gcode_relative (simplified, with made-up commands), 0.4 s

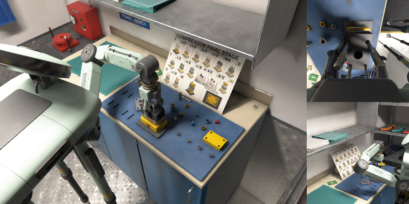R 460 -205 126, 0 1 -100, -97 25 0, 68. Base. Camera -163 -631 912, 59 40 -70, 48 -87 -9

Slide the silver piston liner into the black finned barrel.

G91 G1 X0.1 Y-0.1 Z21.6 A0.0 B0.0 C0.0 S67.8
